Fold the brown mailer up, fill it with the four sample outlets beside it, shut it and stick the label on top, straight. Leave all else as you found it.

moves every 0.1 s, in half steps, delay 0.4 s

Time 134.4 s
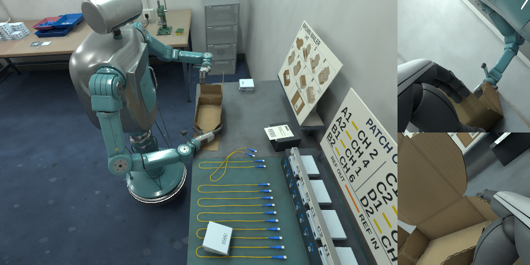C547 R494696445505511599600505495096t499475615i529630607m505626621e402674376 L490686520492569428507572569052t515487625i521420626m504420625e431659580

Ri493499501 L510498465500502500500
Ri498503498 L506492454
Ri506507494m501499500 L499486451e505504495
Ri511505496m502499500 L495486450
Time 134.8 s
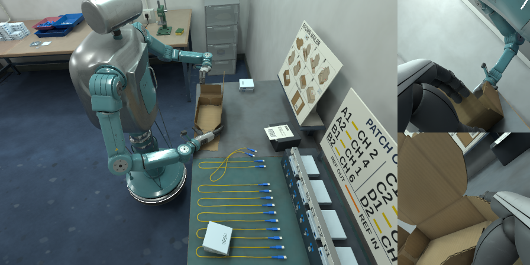C547 R494696445505511599600505495096t499475615i521630609m505627621e402674376 L490686520492569428507572569052t515487625i521420626m504420625e431659580

Ri511504496m503499500 L496490453502500500500i500499500
Ri511503496m503500500 L495496450504500499500
L495500450506500499500
L497506451513500498500
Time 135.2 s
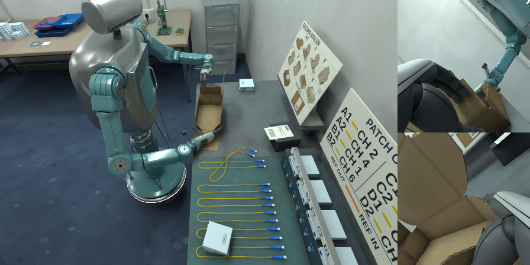C547 R494696445505511599600505495096t499475615i519633607m504626621e402674376 L491684510492570429508572569052t515487625i521420626m504420625e433661577

L498510455516500499500
L498514465523500498500
L498516475527500497500
L499516484529500495500
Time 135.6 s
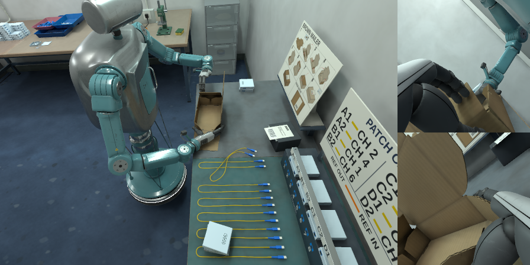C547 R494696445505511599600505495096t499475615i531636603m506626621e402674376 L489683501492572431509570571052t515487625i521420626m504420625e433662575

L500516490529500497500
L499518492529500497500
L500516490527498497500
L501512494518500499500e516488503
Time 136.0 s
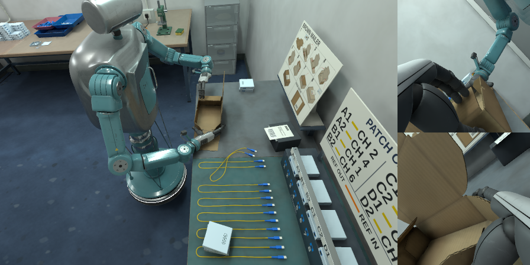C547 R494696445505511599600505495096t499475615i532637602m507626621e402674376 L489686494493582443510557581052t515487625i521420626m504420625e436661575

hold
L502502500502500500500
hold
hold
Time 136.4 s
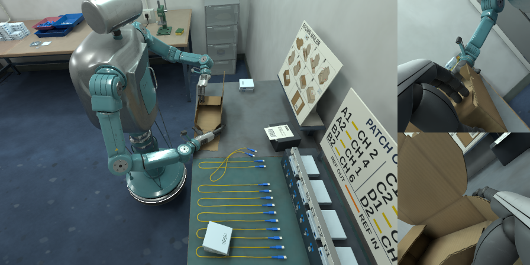C547 R494696445505511599600505495096t499475615i532637602m507626621e402674376 L489689492496592461511539592052t515487625i521419626m504419625e440658575

L504510499502500500500t500497500i500503500
L507516497504500501500t500495500i500505500
L506518499504500499500i500500499
L504516501504500499500t500495500i500499500
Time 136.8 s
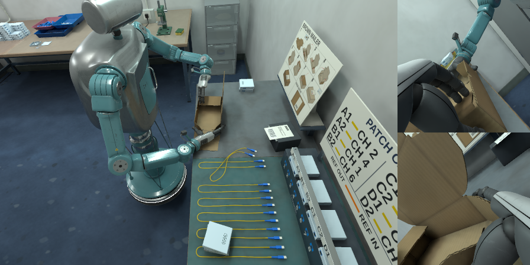C547 R494696445505511599600505495096t499475615i532637602m507626621e402674376 L489690492496593465511536593053t515487625i521419626m504419625e441657575

L504516503506500499500t500495500
L502516502510500500500
L502514502513500498500t500495499i500504500m500502500
L502510502514500499500t500495499i500505500
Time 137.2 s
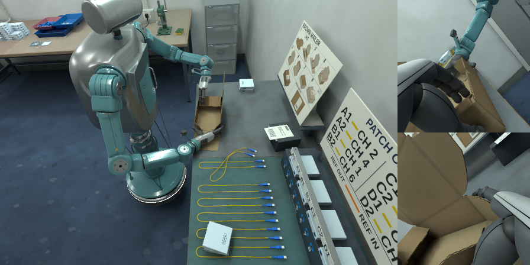C547 R494696445505511599600505495096t499475615i532637602m507626621e402674376 L489693492496594467511534594048t515483625i521421625m504419625e442658574

L502508502516500499500t500495499i500506500m500504500
L502506502516500499500t500496499i500505499m500504499
L502504502516500499500t500496499i500505499
L502504502514500499500t500495499i500504499m500503499
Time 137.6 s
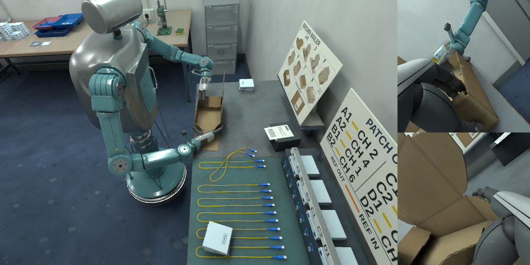C547 R494696445505511599600505495096t499475615i532637602m507626621e402674376 L490695493497596474511527596043t515478625i521420626m504420625e443657574

L503502505504500499500m500502500
L503502507494500501500i500504500m500502500
L502500511484500501500t500497500i500505500m500502500
L502498511477500502500m500503500
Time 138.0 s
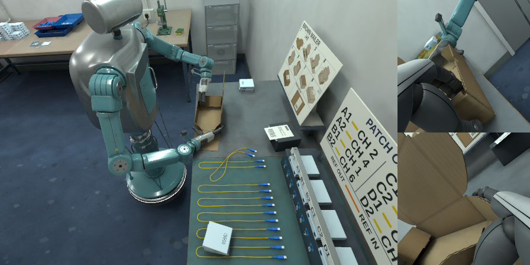C547 R494696445505511599600505495096t499475615i532637602m507626621e402674376 L490696494498599485511515598035t515474623i521425625m504424625e446656573

L502500511475500504500t500497500i499505500m500503500
L502500511475500504500t500496499i499506499m500504500
L503500509477500502500t500495499i499507499m500504500
L503500507481500503500t500494498i500508498m500505499
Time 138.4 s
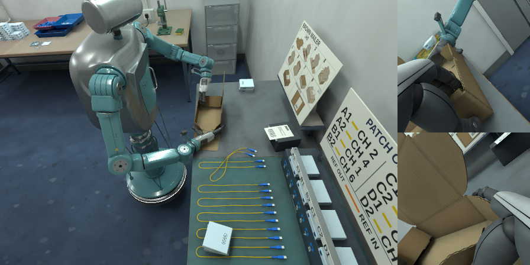C547 R494696445505511599600505494096t499475615i532637602m507626621e402674376 L490696495498598479512521597030t516470623i521426625m504425625e443657575

L503502505489500502500t500494499i500508499
Lt501494499i500508499m500504499
Lt501494498i500508498m500504499
R502500500500500500500 Lt501493498i500508498m500504499
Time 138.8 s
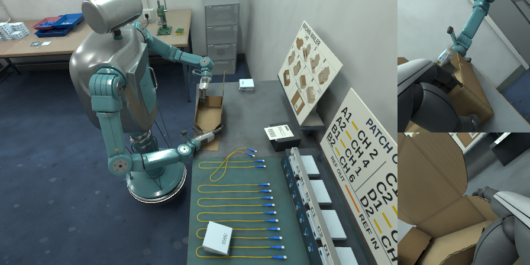C547 R494696445505511599600505494096t499475615i532637602m507626621e402674376 L490696496496593464511536593024t516467623i521428625m504428625e440658576

Lt501491498i500509498m500504500
Ri490495505m496500500 Lt501491497
Ri489494507m494499501 Lt501489496i500509497m500504499
Ri489495506m493499501 Lt501487495i499510497m500505498
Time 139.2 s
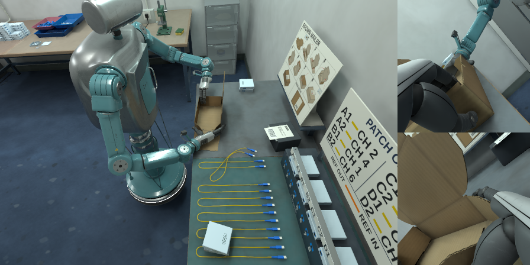C547 R494696445505511599600505494096t499475615i532637602m507626621e402674376 L490696497495591460511540591015t516463622i521433625m504432624e439659575

Ri489494505m495498502 Lt501486495i499511497
Ri491494504m499497502 Lt501485495
R500502502i496497501m504496502 Lt502484494i500511497m500505499
R499506504505502497500 Lt502483493i500512496
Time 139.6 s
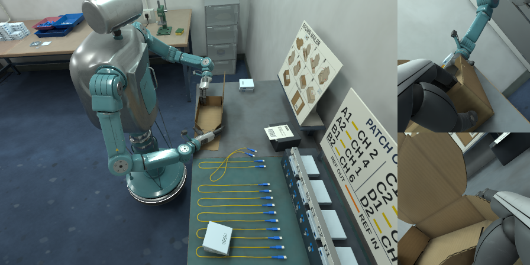C547 R494696445505512599600506495096t497477615i525634605m504627621e402673375 L490696497495592460511540591012t516462622i521435625m504434625e439659576

R499508504509502496500 L498498498t502482493i500513496m500506499
R497510506i511507495m505500499 Lt502481492i499514495m500506498
Ri511507495m507501498 Lt502480492i499515495m500507498
R497510506509502496500t497503501i511506494m508501497 Lt502479491m500507497
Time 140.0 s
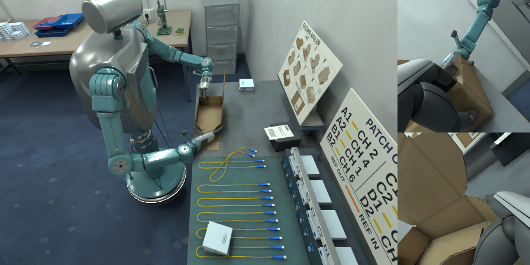C547 R494696445505511599600505494096t497477615i515628610m501626622e402674376 L490696497495592460511540591010t516461622i521436625m504435624e439659576

Rt495505501i510504494m505501498
Rt495505501i504501498m499500500 Lt503478490i500515494
Ri496499502m493499503 L501500496
Ri489496505
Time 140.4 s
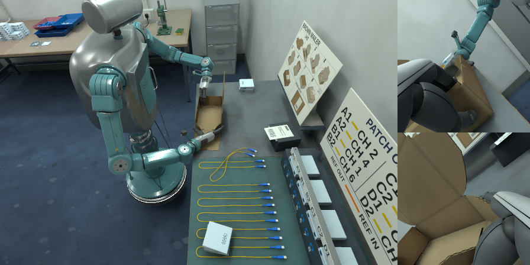C547 R494696445505512599600505494096t497476615i525634606m507627621e402674376 L490696497495592460511540591009t516461622i520437625m504436625e439659576

Ri489496504m495498502
Ri489495505m496497502
Ri491495504m497495502
Ri496496504m499494502 L500500498492500501500
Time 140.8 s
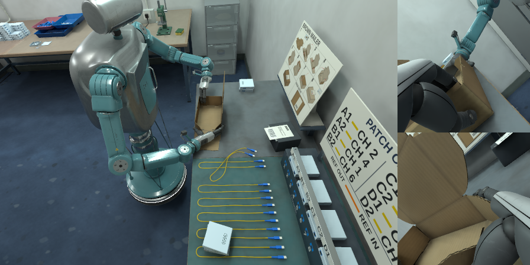C547 R494696445504512599600504495096t495478615i530636603m508628620e402674376 L490696497495592460511540591008t516461622i521437625m504437624e439659576

Ri504499500m502495501 L500498500487500502500
Ri511505496m504495501 L500500500486500501500
L500500500484500501500
R499508504 L500500500484500501500
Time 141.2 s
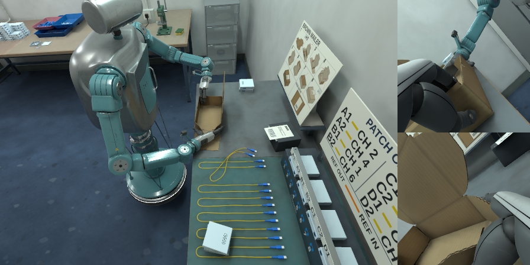C547 R494696445505511599600504495096t495478615i516631609m502627621e402674376 L490696497495592460511540591008t516460622i521437625m504437624e439659576

L500500500485500503500
L500498498489500502500t502480491i499517494m501508496
L500498498
Ri496498501m499501501
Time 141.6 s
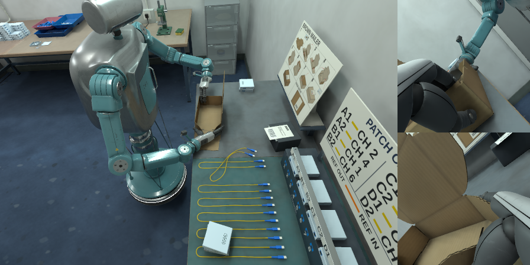C547 R494696445505512599600505495096t495478615i524633607m504626621e402674376 L490696497495588452510548587008t516460622i521436625m504436625e437661575

Ri493497501
Ri492498500m499499502
Ri494498500m499499502
Ri498499500m500498502
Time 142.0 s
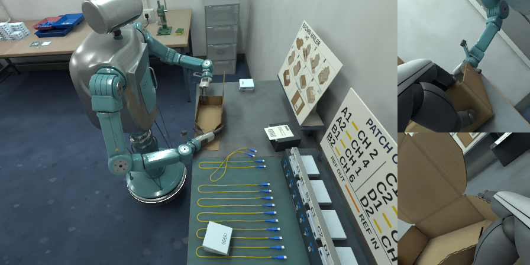C547 R494696445505512599600505495096t495477615i526634606m505626621e402674376 L490696497494585447510553584009t515460622i520436625m504435625e436662574

Ri504500500m501497501 L501498496508502499500
L499498492525502498500
L498498489533500496500
R499508504511502496500 L498502487535500496500
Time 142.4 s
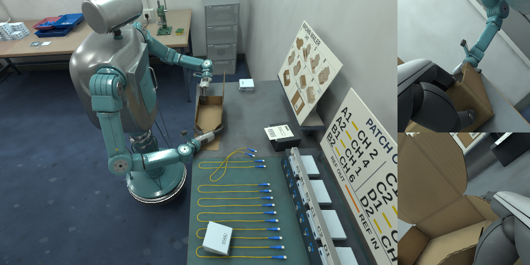C547 R494696445505511599600504494096t495478615i517631607m503628622e402674376 L490696497494585448510553584009t515460622i520436625m504435625e436662574

L498502487535500496500
R499508504 L498502489535500496500t503478490i500513495m500506498
L500504490531500496500
L499504492525500496500
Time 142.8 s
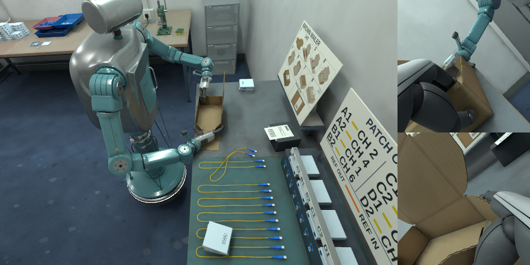C547 R494696445505512599600505494096t494478615i521631607m504627622e402674376 L490696497496592462511538592008t515460622i520438625m504437624e439659576

L499504494516500499500
Lt503476489i500510497m500503499
hold
hold
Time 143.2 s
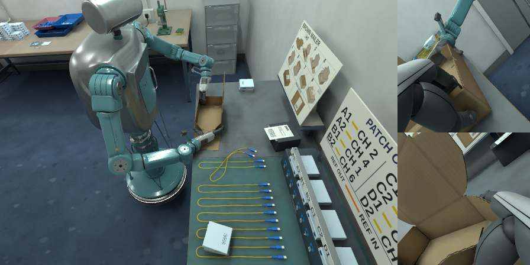C547 R494696445505512599600505495096t494478615i522631606m504627621e402674376 L490696497499599486512514598006t515461622i520440623m504440623e445655575

R503504505505504497500t499502501i501501500m500499500
R506498501497504495500t500501500i500501500m500499500
R505492483493502493500t499499499i500501499m499501499
R501490462489498492500t499497498m500501499 Lt503474488i500512496m500505499
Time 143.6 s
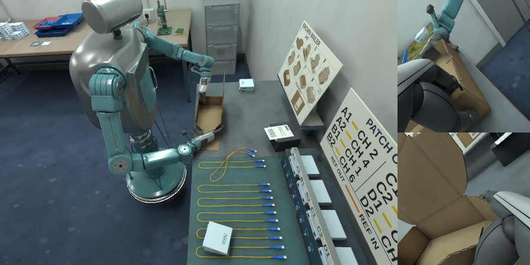C547 R494696445505512599600505495096t494478615i522631606m504627621e402674376 L490696496499600493512507599005t515461623i520441623m504440623e447654574

R495490438485490493500t500497499m500503499
R491486425483482495500t502496498m500503498 L500504498
R488482419482476497500t508492496i500499500m500506492
R488484421482476497500t512487492i499498501m500503490e516454444
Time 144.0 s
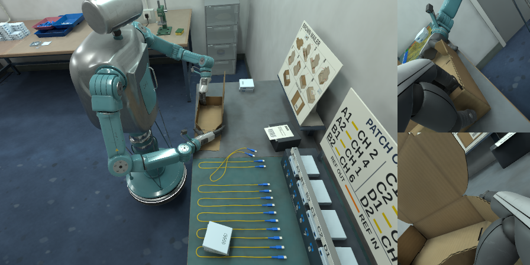C547 R495696443506516598600503494096t494477614i522632606m504627621e402672373 L490696496499600493512507599004t516460622i520440624m504440623e447655574

R493490448488484498500t513492495m500498493e513468464
Rt510497497m500497496
Rt509500500i500499501m500497499
R500500500 Lt503477489i499514495m501506498
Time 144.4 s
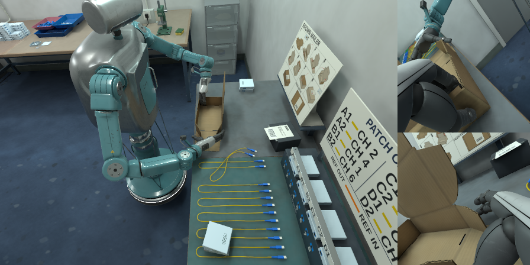C547 R492694428495528596600499505096t497474613i522632606m504631618e403665363 L490696496499600493512507599003t516458622i521440624m504440623e447655574

Rm500499500
Rt502502502i500497503m500498501
R500502500t501508507i500491509m500493505
Rt501514511i500484513m500488510
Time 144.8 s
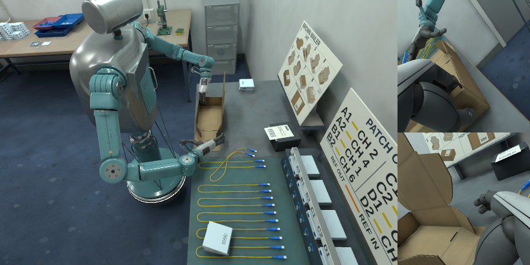C547 R491692422489533594599499513096t511466608i521631606m504629611e405661358 L490696496499600493512507599003t516458622i521440624m504439623e447655574

Rt501517512i500480514m500486511
Rt499515508i500486508m500484510
Rt500509504i500490505
hold
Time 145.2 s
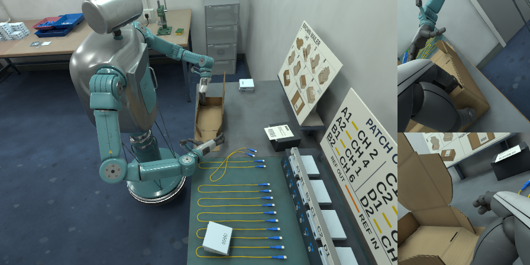C547 R491692422489533594599499513096t515468611i521628610m504626612e405661358 L490696496499600493512507599003t516458622i521440624m505440624e447655574

hold
Ri500498501
hold
R500500500498498500500t500508501i500496501m500497500
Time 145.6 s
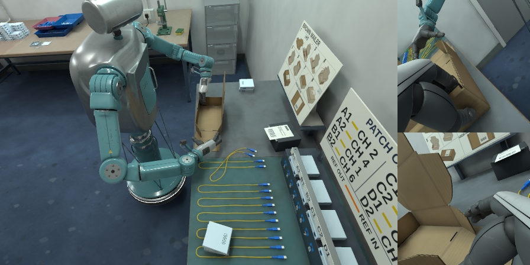C547 R491692422489533594599499512096t515486622i521609623m504609624e405661358 L490696496499600493512507599003t516458622i521440624m505440624e447655574

R498494498493488495500t500510501i500491501m500491500
R495488493486478487500t500510501i500491501m500488500
R496486491483474483500i500494500m500495500
R495484493481474482500i500498500
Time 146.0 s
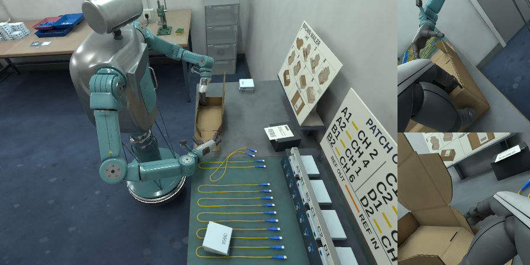C547 R491692422489533594599499512096t515488623i521606624m504606625e405661358 L490696496499600493512507599003t516458622i521440624m505440624e447655574

R495484493481472482500i500498500m500498500
R495484493480472484500i500498500
R495484493482472485500
R493484495483472483500
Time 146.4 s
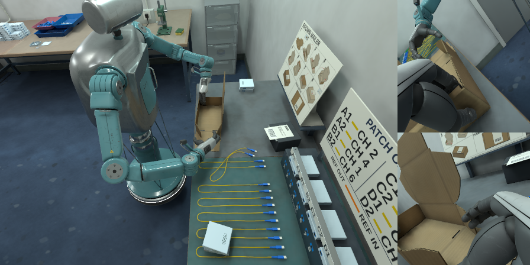C547 R490691420480542588596493526083t515498624i521597625m504596625e408659357 L490696496499600493512507599003t516458622i521440624m505440624e447655574

R493486495483472483500
R493484495481474482500
R495484495481474482500
R494486497481472482500
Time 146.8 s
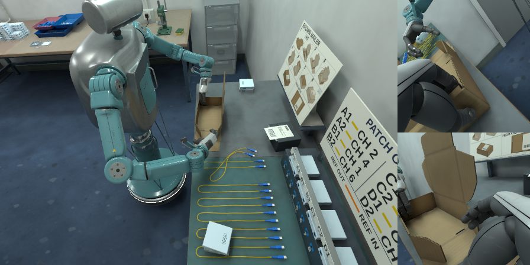C547 R488688418468559574586486548080t515499624i521594625m504595625e415655354 L490696496499600493512507599003t516458622i521440624m505440624e447655574

R497486504483474483500
R498486510484476479500
R503486519484478477500
R508486526484480475500
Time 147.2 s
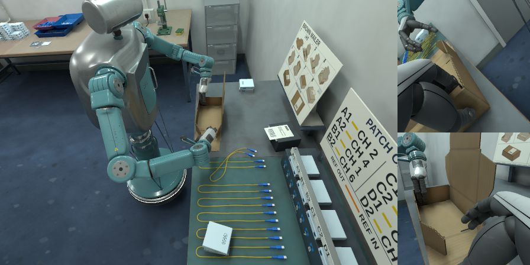C547 R487685417464571560575483564080t515499624i521594625m504594625e419652352 L490696496499600493512507599003t516458622i521440624m505440624e447655574

R510486536487480473500 Lt503476488i500513496
R513488541487482469500
R516490546487484469500
R516488548489484470500
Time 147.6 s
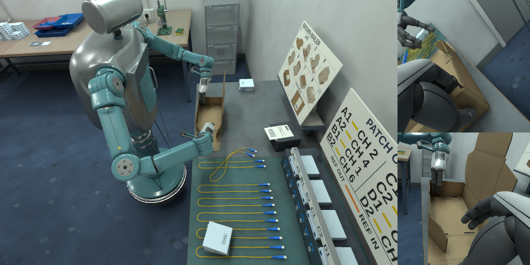C547 R486683418466583544559482579080t515499624i521594625m504594625e424650353 L490696496499600493512507599003t516458622i521440624m505440624e447655574

R516488548490484468500
R515490550490484468500
R517492552487486469500
R518492556489486470500
